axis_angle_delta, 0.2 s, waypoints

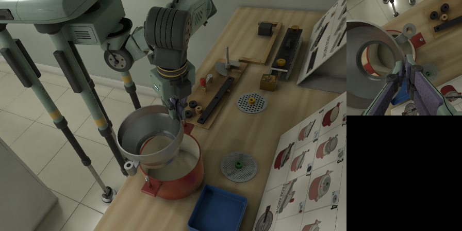R 550 -331 239, -14 10 -99, 63 78 -1, 3. Base. Camera 766 -774 728, -32 63 -71, 94 30 -16

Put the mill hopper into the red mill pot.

position: -0.2 -0.4 -2.6; rotation: 0.27 0.17 -0.95 5.6; gripper: 0.0
base: 0.0 0.0 0.0
